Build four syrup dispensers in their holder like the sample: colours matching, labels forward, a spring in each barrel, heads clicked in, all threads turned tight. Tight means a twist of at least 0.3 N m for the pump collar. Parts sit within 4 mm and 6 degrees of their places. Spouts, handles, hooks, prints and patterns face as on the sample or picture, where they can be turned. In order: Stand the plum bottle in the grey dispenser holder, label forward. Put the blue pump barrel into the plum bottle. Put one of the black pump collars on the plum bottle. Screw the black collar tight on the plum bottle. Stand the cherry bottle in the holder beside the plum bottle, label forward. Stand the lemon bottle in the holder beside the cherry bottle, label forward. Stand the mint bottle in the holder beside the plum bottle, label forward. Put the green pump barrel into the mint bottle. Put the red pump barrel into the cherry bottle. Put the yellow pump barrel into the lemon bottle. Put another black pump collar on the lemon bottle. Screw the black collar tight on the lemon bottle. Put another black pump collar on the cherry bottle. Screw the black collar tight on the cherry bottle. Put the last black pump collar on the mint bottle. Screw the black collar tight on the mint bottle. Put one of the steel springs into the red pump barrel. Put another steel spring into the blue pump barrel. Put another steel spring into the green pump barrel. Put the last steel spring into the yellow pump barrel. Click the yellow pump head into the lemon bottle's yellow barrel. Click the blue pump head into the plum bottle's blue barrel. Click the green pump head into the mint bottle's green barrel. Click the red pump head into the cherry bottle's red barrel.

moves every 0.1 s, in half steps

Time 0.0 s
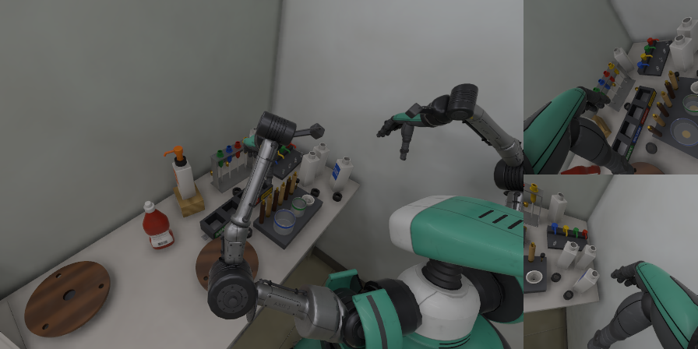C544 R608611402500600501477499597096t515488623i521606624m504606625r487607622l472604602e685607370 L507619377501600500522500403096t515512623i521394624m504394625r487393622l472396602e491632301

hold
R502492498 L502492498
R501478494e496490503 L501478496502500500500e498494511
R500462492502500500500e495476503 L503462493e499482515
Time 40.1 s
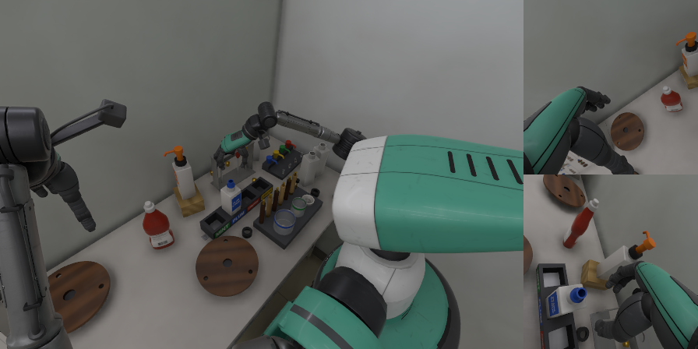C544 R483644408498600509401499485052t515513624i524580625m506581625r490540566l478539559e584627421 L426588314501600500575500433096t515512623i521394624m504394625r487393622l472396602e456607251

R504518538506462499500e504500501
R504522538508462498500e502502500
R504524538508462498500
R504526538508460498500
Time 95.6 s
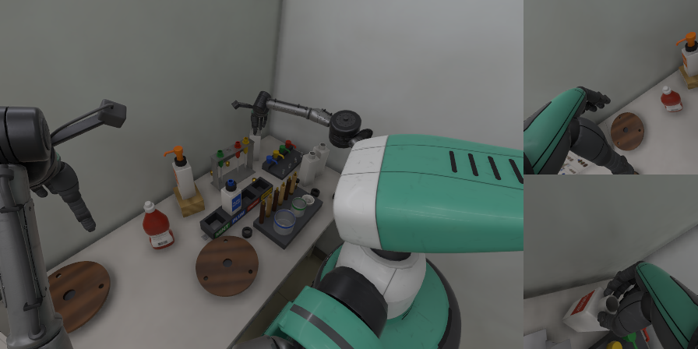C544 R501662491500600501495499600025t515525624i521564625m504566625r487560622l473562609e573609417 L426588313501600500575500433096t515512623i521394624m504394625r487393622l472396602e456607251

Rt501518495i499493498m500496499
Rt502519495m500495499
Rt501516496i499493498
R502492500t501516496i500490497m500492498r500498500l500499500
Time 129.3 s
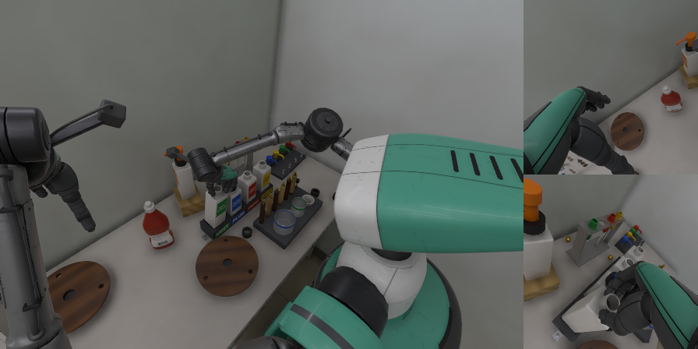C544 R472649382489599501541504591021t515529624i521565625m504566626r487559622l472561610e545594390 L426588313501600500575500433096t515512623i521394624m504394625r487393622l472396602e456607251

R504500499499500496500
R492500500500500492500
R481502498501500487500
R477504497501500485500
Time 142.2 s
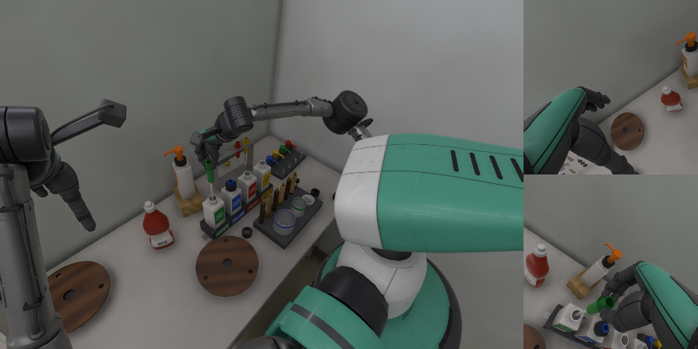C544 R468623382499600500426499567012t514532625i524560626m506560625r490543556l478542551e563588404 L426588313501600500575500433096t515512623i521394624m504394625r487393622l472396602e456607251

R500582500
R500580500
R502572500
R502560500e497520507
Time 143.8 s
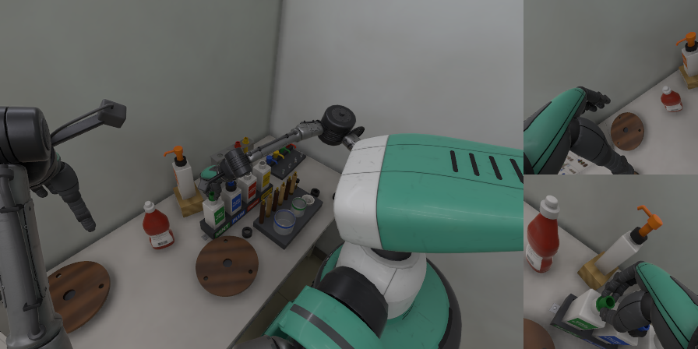C544 R468655382499600500426499567013t515532624i524560626m506560625r490543556l478542551e561601409 L426588313501600500575500433096t515512623i521394624m504394625r487393622l472396602e456607251

Rt500499500i500501500m500501500
Rt500499500i500502500m500502500
Rt500499500i500502500m500502500
Rt500498500i500502500m500503500
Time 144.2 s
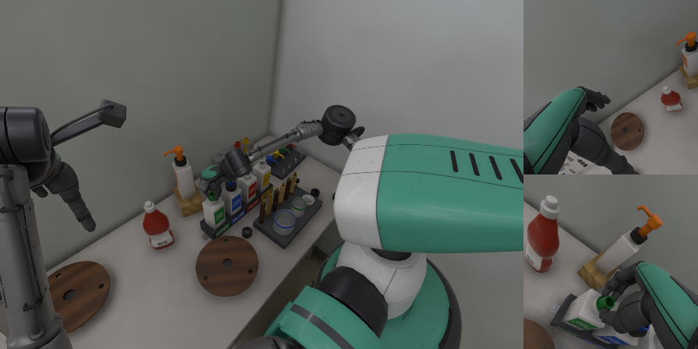C544 R468655382499600500426499567017t515530625i524563626m506562625r490543556l478542551e561601409 L426588313501600500575500433096t515512623i521394624m504394625r487393622l472396602e456607251

Rt500495500i500505500m500505500r500499501l500499501
Rt500492500i499508500m500508500r500500503
Rr500498506l501498505
Rr500499504l501499503
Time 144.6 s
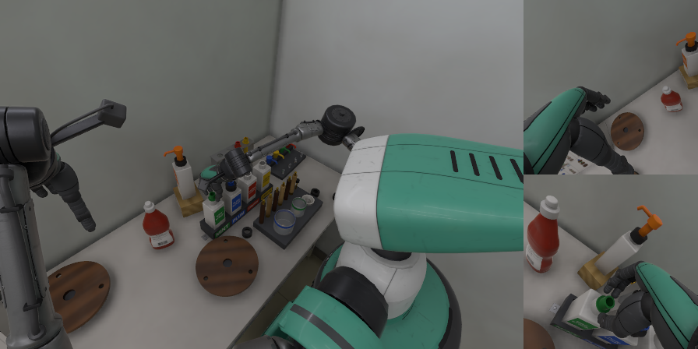C544 R468655382499600500426499567032t515523625i524570626m506570625r490542560l478540554e561601409 L426588313501600500575500433096t515512623i521394624m504394625r487393622l472396602e456607251

Rr500497504l501499506
Rr500498504
R500496500l500499504
R500482500r500500502
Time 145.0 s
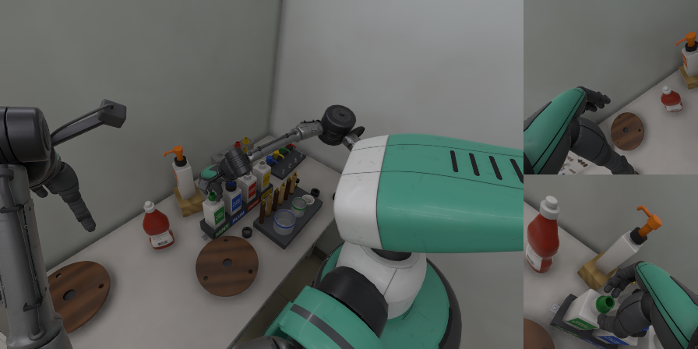C544 R468655382499600500426499567033t515522625i523571626m506571625r490539565l479539559e561601409 L426588313501600500575500433096t515512623i521394624m504394625r487393622l472396602e456607251

R502466502r500501501
R506448521r500501501
R509440545e529478512
R513458575e541486520
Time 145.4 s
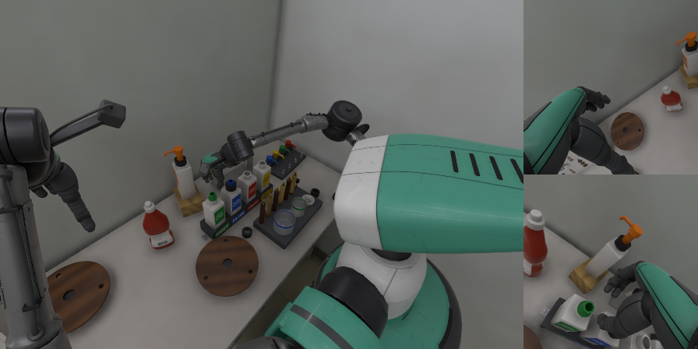C544 R469644388499600500426499567033t515522625i523571626m506571625r490540566l478539559e565598410 L426588313501600500575500433096t515512623i521394624m504394625r487393622l472396602e456607251

R520484596e546502527
R522500608e551512530
R520502608
R520500608
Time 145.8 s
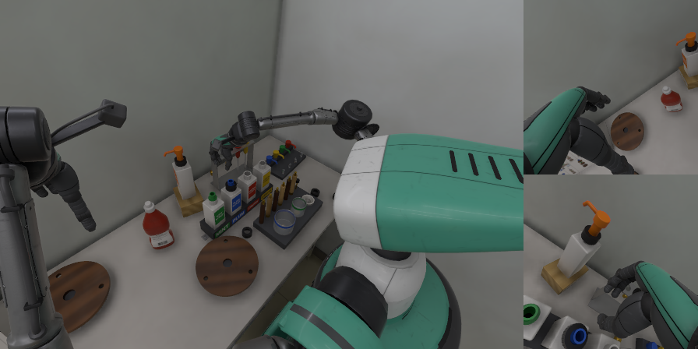C544 R474644411499600500426499567033t515522625i523571626m506571625r490540566l478539559e575599415 L426588314501600500575500433096t515512623i521394624m504394625r487393622l472396602e456607251

R522500608
R522502606
R522502606e527508511
R522502608
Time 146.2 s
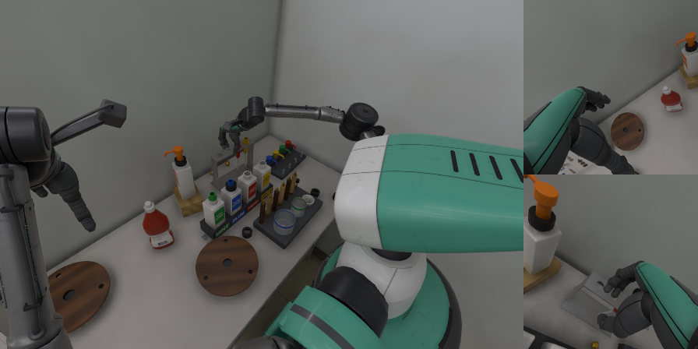C544 R479644434499600500426499567033t515522625i523571626m506571625r490540566l478539559e582603419 L426588313501600500575500433096t515512623i521394624m504394625r487393622l472396602e456607251

R522500608502500500500
R521506602
R517508590
R513520561
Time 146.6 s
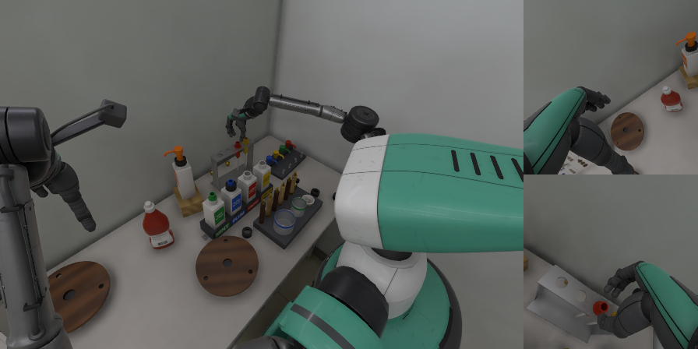C544 R483646454500600500426499567033t515522625i523571626m506571625r490540566l478539559e585606420 L426588314501600500575500433096t515512623i521394624m504394625r487393622l472396602e456607251

R506526531
R502520510
hold
R500498498500500500500
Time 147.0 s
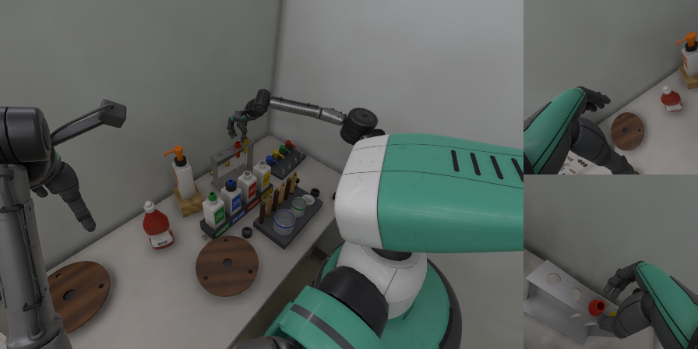C544 R483649457499600501426499567033t515522625i523571626m506571625r490540566l478539559e585608420 L426588313501600500575500433096t515512623i521394624m504394625r487393622l472396602e456607251

hold
hold
R502508500
R502516500
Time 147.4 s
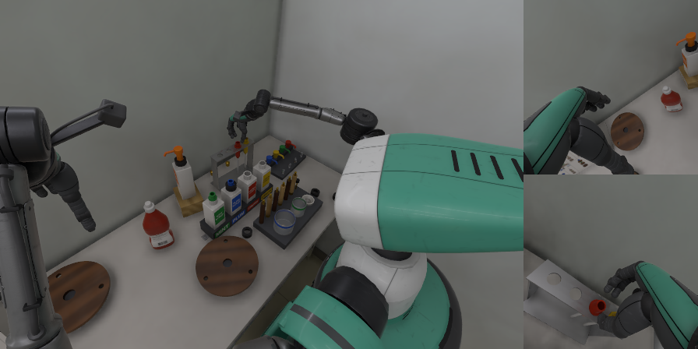C544 R483649456500600501426499567033t515522625i523571626m506571625r490540566l478539559e585608420 L426588313501600500575500433096t515512623i521394624m504394625r487393622l472396602e456607251

R502526500e502502502
R500530500
R500528500
R500520500
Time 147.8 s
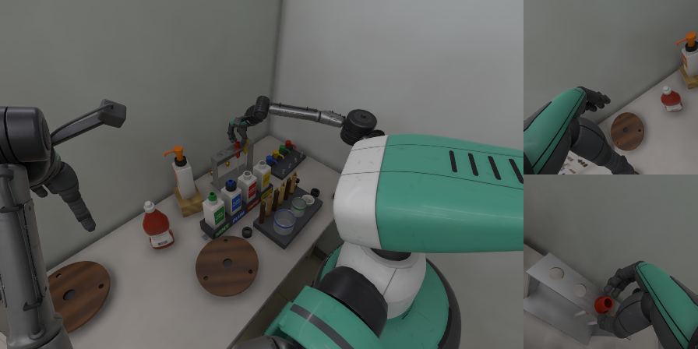C544 R484656457500600501426499567033t515522625i523571626m506571625r490540566l478539559e585609421 L426588313501600500575500433096t515512623i521394624m504394625r487393622l472396602e456607251

hold
hold
R500500498
hold
Rt500504500i500496500m500498500
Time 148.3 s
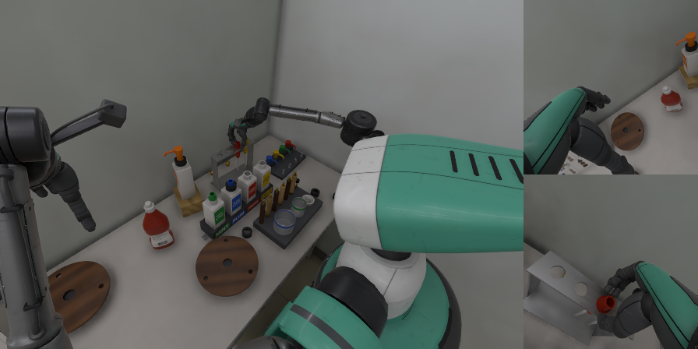C544 R484657456500600501426499567033t515522625i523571626m506571625r490540566l478539559e585610421 L426588313501600500575500433096t515512623i521394624m504394625r487393622l472396602e456607251

Rt500506500i500494500m500496500
Ri500494500m500496500
Rt500505500i500494500m500496500
Rt500505500i500494500m500496500
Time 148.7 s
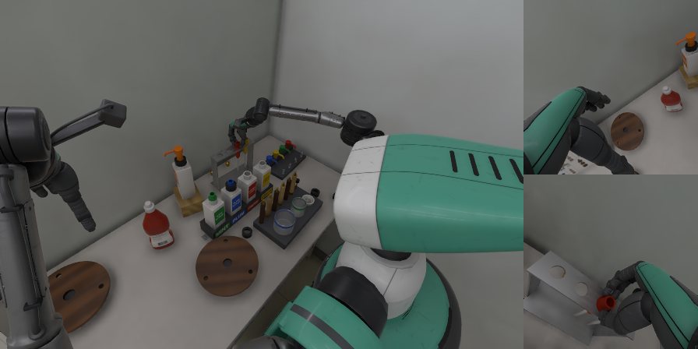C544 R484657456500600500426499567022t515528625i523564626m506566625r490540566l478539559e585610421 L426588313501600500575500433096t515512623i521394624m504394625r487393622l472396602e456607251

Rt500505500i500494500m500496500
Rt500505500i500494500m500496501
Rt500500499i500499499m500496500
Rm500495500
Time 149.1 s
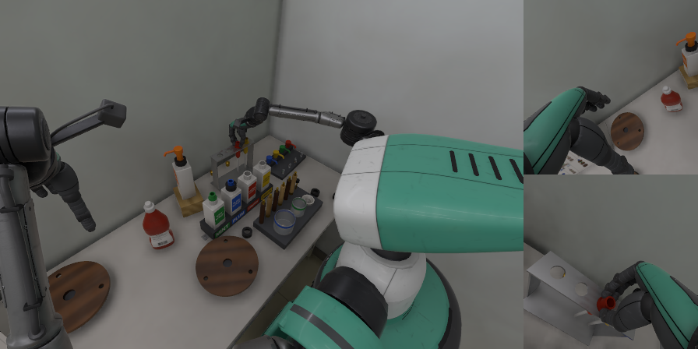C544 R483657456500600501426499567015t514531625i524560626m506562626r490540566l478539559e585610421 L426588313501600500575500433096t515512623i521394624m504394625r487393622l472396602e456607251

Rt501506499i499495499m500499499
Rt501511498i499493499m500498499r500500498l501500498
R502500500t501512498i499493499r500500497
R502496500i499493498m500497498r500500497l501501497
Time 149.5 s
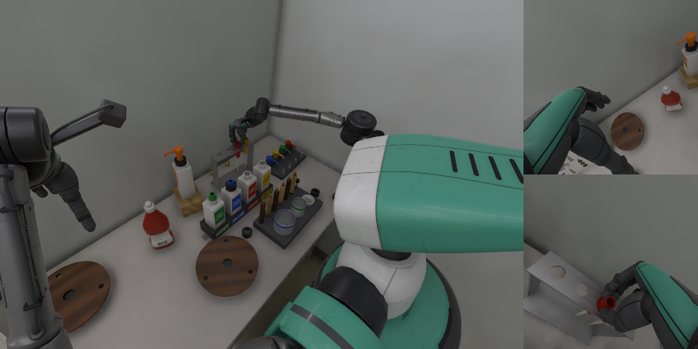C544 R484657456500600501426499567013t514532625i524559626m506561626r490540564l479539558e585610421 L426588313501600500575500433096t515512623i521394624m504394625r487393622l472396602e456607251

R500484500r500500497
R500466500t501509497m500496498r500500497l501500498
R500440500r500500497l500500498
R502420500
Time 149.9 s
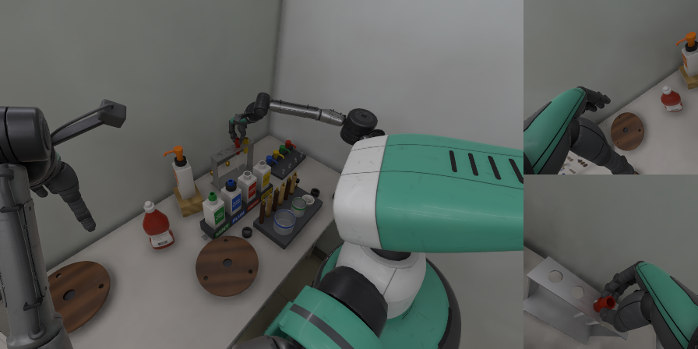C544 R484652456500600500426499567013t514532625i524559626m506562625r490540561l479539556e585608420 L426588314501600500575500433096t515512623i521394624m504394625r487393622l472396602e456607251

R502406500r500500497l500500498e492464491
R500404500e487456486
R500404500r500501498l500501498e483462487
R500398498e478462484
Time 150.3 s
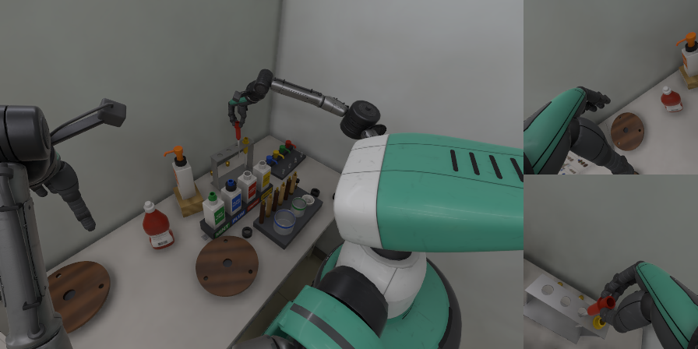C544 R483629457499600501426499567013t514532624i524559626m506561625r491540558l479540553e583600418 L426587314501600501575500433096t515512623i521394624m504394625r487393622l472396602e456607251

R503408495e478464482
R504404489500496500500t502509498r499501499l500501499
R512428459502486500500
R521452426500474500500
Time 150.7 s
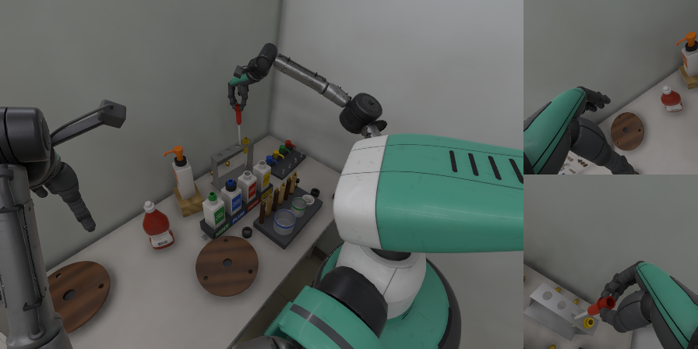C544 R484613454500600500424499565013t514532624i524559626m506561625r490541557l478541552e581593415 L426588313501600500575500433096t515512623i521394624m504394625r487393622l472396602e456607251

R530476408500468500500t501510497m500497499r500501499
R533490401500464500500t501512497i498492497
R532496397500464500500m500496499r500501499e547502511
R530498398498464498500t502513496i498491497e542504508
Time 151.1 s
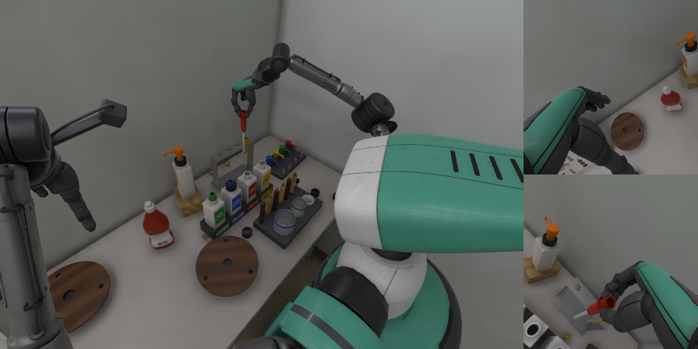C544 R490608435499600502411498545013t514532625i524559626m506561625r490542556l478541551e591593418 L426588313501600500575500433096t515512623i521394624m504394625r487393622l472396602e456607251

R529500402498466498500m500495498e532504506
R525508415498468498500e524508505
R517518443498478498500
R508526472498490500500
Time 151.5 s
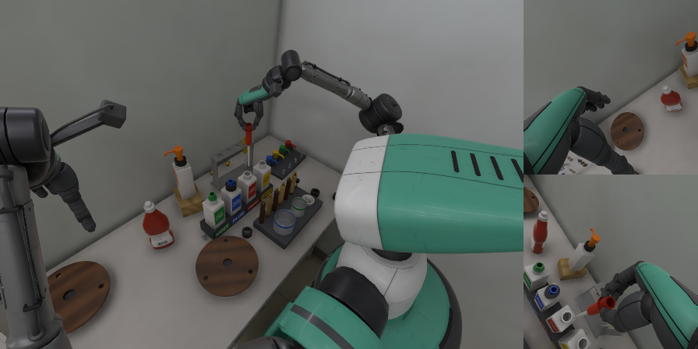C544 R496610415500600501403499523012t514533624i524559626m506561625r490543556l478541551e597595419 L426588313501600500575500433096t515512623i521394624m504394625r487393622l472396602e456607251

R502520489498496500500t502511497i499492497m500496498
R502508498t502509498i499493498m500497499
hold
hold
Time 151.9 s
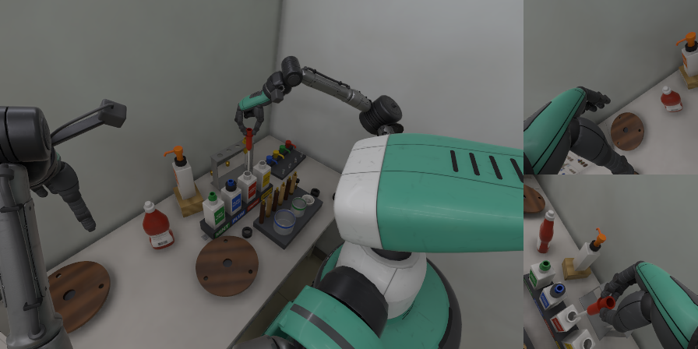C544 R496612414499600501402499521013t515532625i525559626m506561625r490543556l478541551e598596419 L426588313501600500575500433096t515512623i521394624m504394625r487393622l472396602e456607251

R502512498498500502500
R502524498496500503500
R502536498496500503500
R500546500
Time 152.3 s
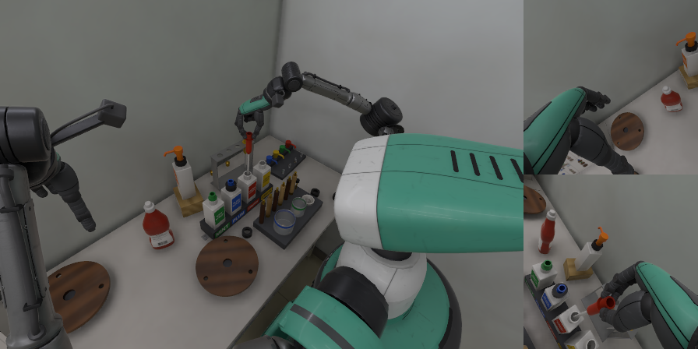C544 R496617413498600499402498521013t515532625i525559626m506561625r490543556l478541551e600598420 L426588313501600500575500433096t515512623i521394624m504394625r487393622l472396602e456607251

R500564500
R500574500e516526507
R502580500e515524505
R502580500e515526505
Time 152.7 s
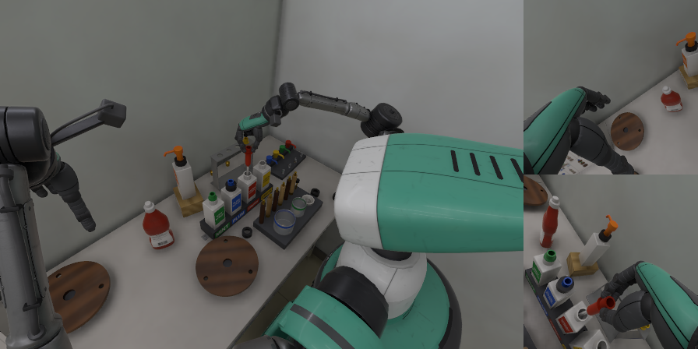C544 R496629413498600499402498521013t515532625i525559626m506561625r490543556l478541551e603604421 L426588313501600500575500433096t515512623i521394624m504394625r487393622l472396602e456607251

R502572500e511522504
R500562498
R500556500
R500554500
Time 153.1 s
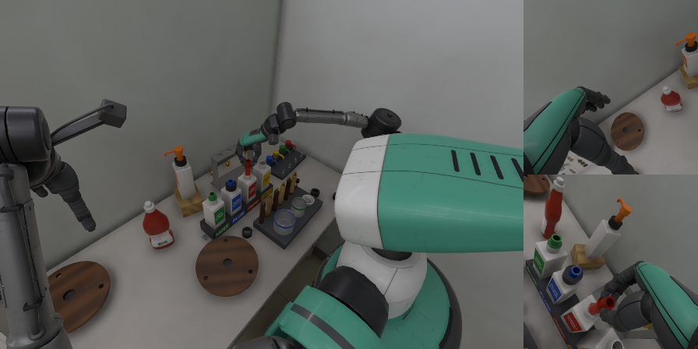C544 R496646413498600499402498521013t515532625i525559626m506561625r490543556l478541551e604608422 L426588313501600500575500433096t515512623i521394624m504394625r487393622l472396602e456607251

R500546500
R502536500
R502524500
R502518500
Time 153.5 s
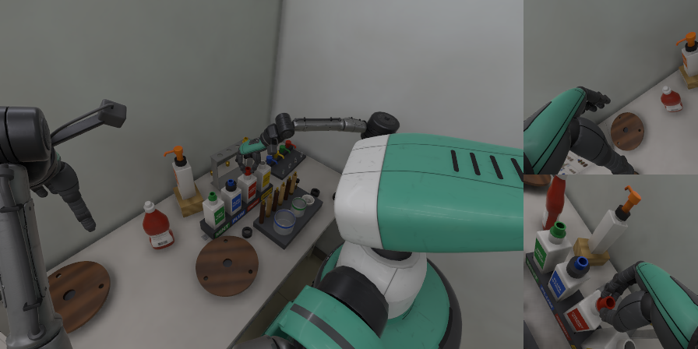C544 R496654413498600499402498521013t515532625i525559626m506561625r490543556l478541551e605611423 L426588313501600500575500433096t515512623i521394624m504394625r487393622l472396602e456607251

R500510500
hold
hold
hold
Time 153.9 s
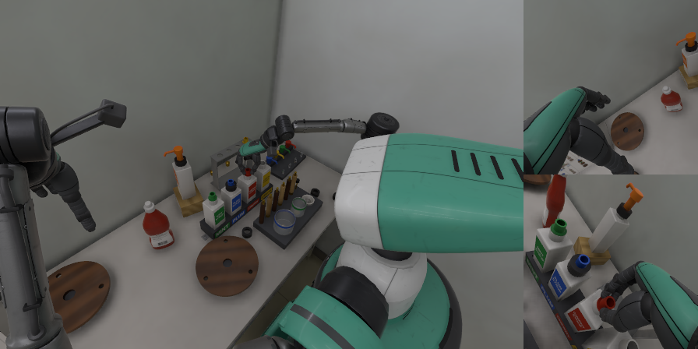C544 R496655413497600499402498521013t515532625i525559626m506561625r490543556l478541551e605612423 L426588313501600500575500433096t515512623i521394624m504394625r487393622l472396602e456607251

hold
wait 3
Rt501507498i499495498m500498499
Rt500502500i500499500m500499500
Rt500499500i500501500m500501500
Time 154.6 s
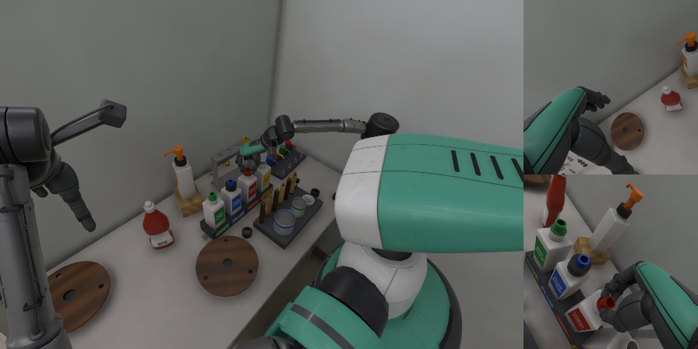C544 R496655413497600499402498521013t514532625i525559626m506561625r490543556l478541551e605612423 L426588313501600500575500433096t515512623i521394624m504394625r487393622l472396602e456607251

Rt500499500i500502500m500502500
Rt500498500i500502500m500502500
Rt500498500i500503500m500503500
Rt501494500i499508500m500507500r500499502l500499502
Rt501492499i499511499m500511500r500497503l500499504
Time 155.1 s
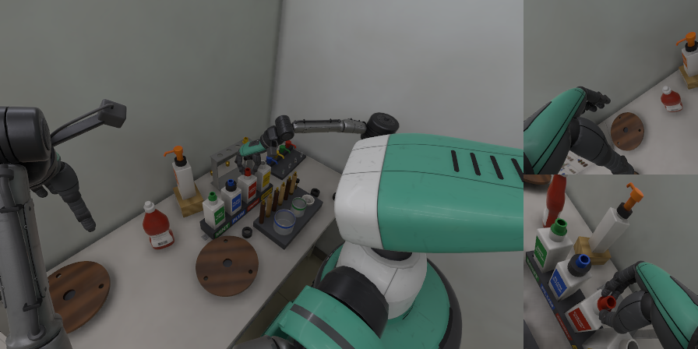C544 R496655413498600499402498521022t514528625i525564626m506566625r490542556l478541552e605612423 L426588313501600500575500433096t515512623i521394624m504394625r487393622l472396602e456607251

Rt501494499i499508499m500507500r500498506l500499503
Rm500501500r500499504l501498503
Rl501498503
Rr500500502l501499503
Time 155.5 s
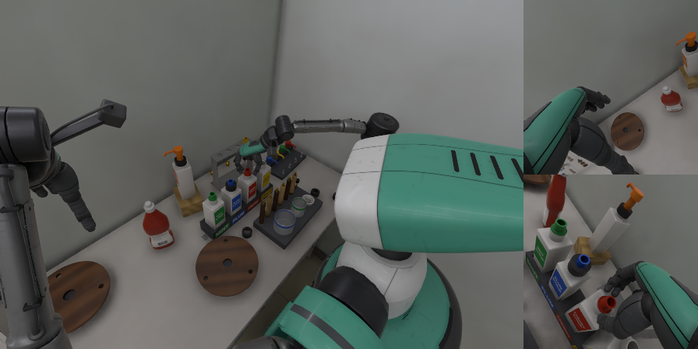C544 R496655413498600499402498521034t515522624i524572625m506571625r490540562l479539556e605612423 L426588313501600500575500433096t515512623i521394624m504394625r487393622l472396602e456607251

R500494500r500500502
R500480500i500499500r500500502l500500502
R499462504r500500502
R499444523502504500500r500500502
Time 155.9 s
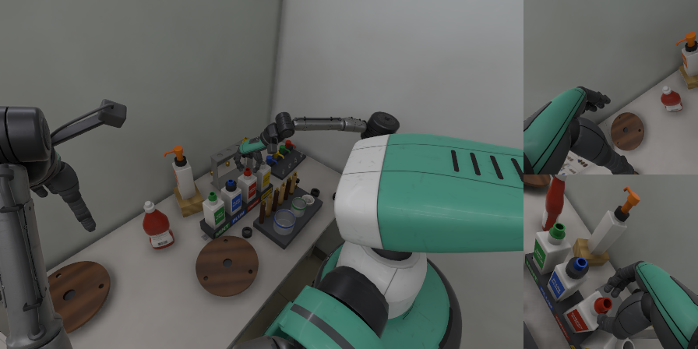C544 R496651414497600499402498521034t515522624i524571625m506571625r490540564l478538559e605611422 L426588313501600500575500433096t515512623i521394624m504394625r487393622l472396602e456607251

R496442548502508500500e493476497
R494464579500512498500
R490490600500514498500
R490502608502516500500
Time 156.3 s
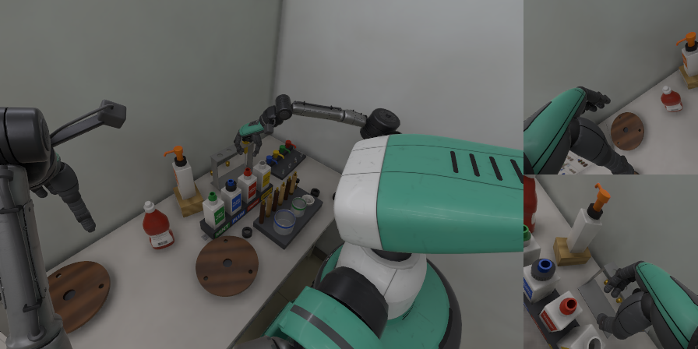C544 R495644429498600499404499529034t515522624i524571625m506571625r490540566l478538559e603608422 L426588313501600500575500433096t515512623i521394624m504394625r487393622l472396602e456607251

R490504608502516500500
R492502608502516500500
R491504606502516500500e465500499
R490506602502516500500e462494496
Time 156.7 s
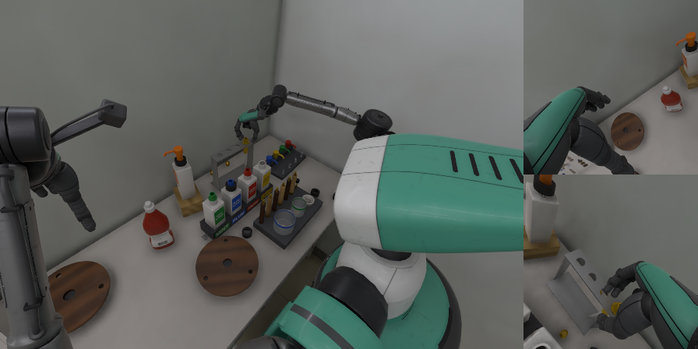C544 R493644452499600500408499539034t515522624i524571625m506571625r490540566l478538559e597609422 L426588313501600500575500433096t515512623i521394624m504394625r487393622l472396602e456607251

R492510588502514500500e462500496
R495520554
R497530525502504500500
R498518509
